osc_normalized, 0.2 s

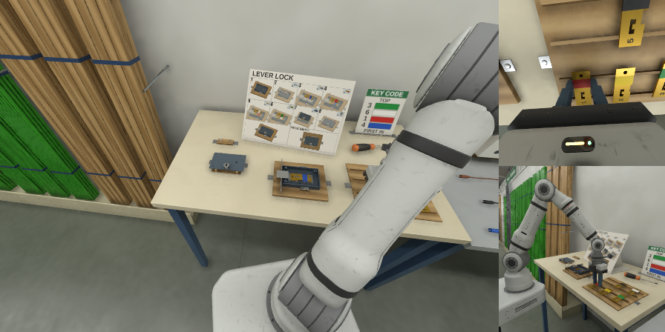R 329 -356 907, 0 -1 -100, -29 -96 1, 33. Base. Camera 1 137 1506, 66 -11 -75, -16 -99 0

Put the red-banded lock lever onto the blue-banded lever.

[-0.002, 0.000, 0.076, 0.000, 0.000, 0.000, 1.00, 0.000, 0.000, 0.000]
